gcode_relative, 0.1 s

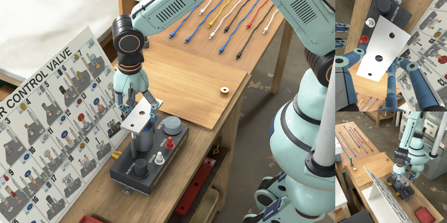R 433 286 177, 0 0 -100, 100 -1 0, 36, tips 0 -63 146, 5 5 147, -5 5 147. Base. Camera -49 1047 1067, 31 -63 -71, -89 -45 1

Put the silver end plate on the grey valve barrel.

G91 G1 X-0.3 Y-1.0 Z-2.7 A0.2 B-0.6 C0.0 S36.8
